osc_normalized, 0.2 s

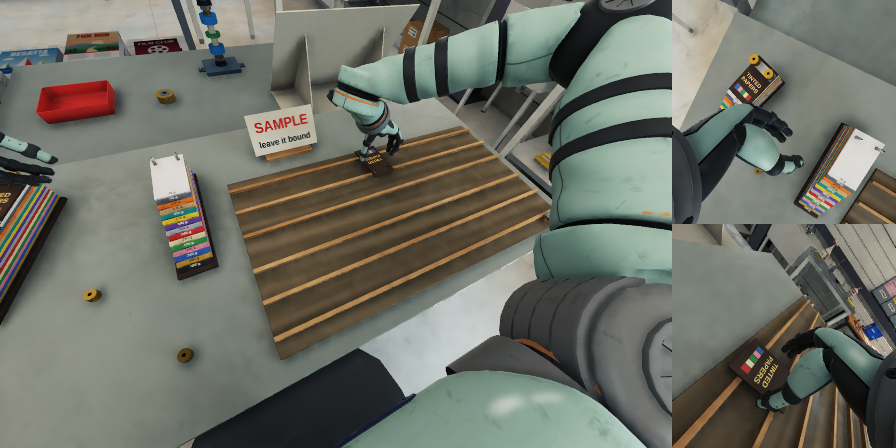R 533 -354 41, 0 0 -100, 7 -100 0, 68, tips 13 -1 104, 18 80 105, 3 80 105. L 571 211 148, -10 -72 -69, -25 -65 72, 30, tips 13 -18 104, 20 -60 106, 5 -61 105. Base. Head -26 46. Camera 175 -35 428, 46 -30 -84, -42 -90 9

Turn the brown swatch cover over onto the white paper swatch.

[-0.004, -0.009, -0.060, 0.000, 0.000, 0.000, -0.71, 0.000, 0.000, 0.000, 0.000, 0.000, 0.000, 0.000, 0.000, 0.000, 0.000, 0.000, 0.000, 0.000, 0.000, 0.000, 0.25, 0.000, 0.000, 0.000, 0.000, 0.000, 0.000, 0.000, 0.000, 0.000, 0.000, 0.000, 0.000, 0.000, 0.000]
